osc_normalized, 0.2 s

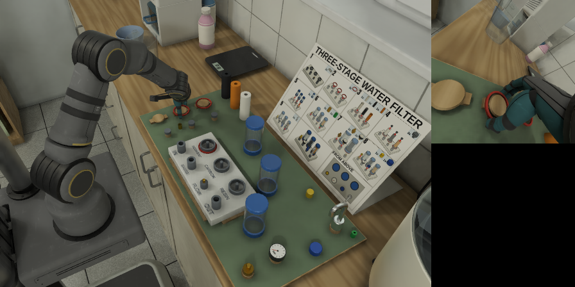R 450 304 28, 0 0 -100, 50 87 0, 53, tips 13 7 104, 18 73 105, 3 72 105. Base. Camera 133 -571 822, 32 61 -72, 89 -46 -1

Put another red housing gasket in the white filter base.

[0.000, 0.000, 0.000, 0.000, 0.000, 0.000, 0.05, 0.000, 0.024, 0.000, 0.001, -0.018, 0.000, 0.003, 0.012, 0.000, 0.000, 0.000, 0.000]
